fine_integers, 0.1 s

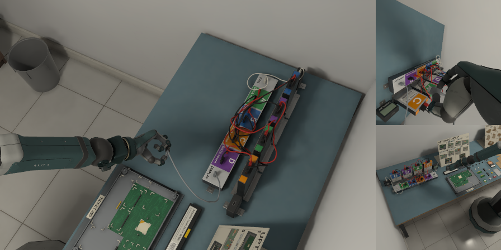R 622 -463 258, 7 -77 -64, 97 21 -13, 4, tips 18 33 106, 19 59 108, 6 45 63. Base. Camera 254 -810 1431, 37 26 -89, 46 -89 -7
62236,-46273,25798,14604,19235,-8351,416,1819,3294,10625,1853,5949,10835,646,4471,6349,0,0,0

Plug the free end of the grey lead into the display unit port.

62336,-46304,25718,14627,19224,-8391,0,1814,3696,10430,1940,5427,10552,648,4478,6338,71,0,3
